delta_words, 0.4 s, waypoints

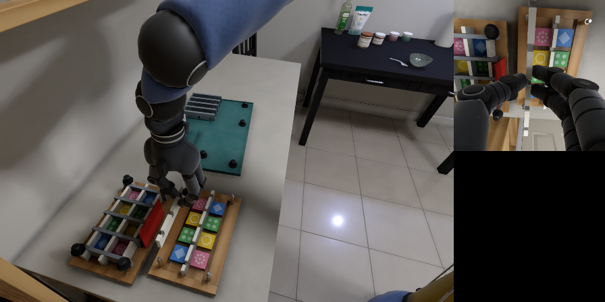R -97 472 335, 0 100 1, 96 1 -26, 3, tips 0 -14 176, 15 11 178, -15 12 178. Base. Camera 623, 2 70 71, 100 -3 0

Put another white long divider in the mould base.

R right 1 down 44 near 12 tipaway 0 close 2t500510496i500492497m500493498 B500500500
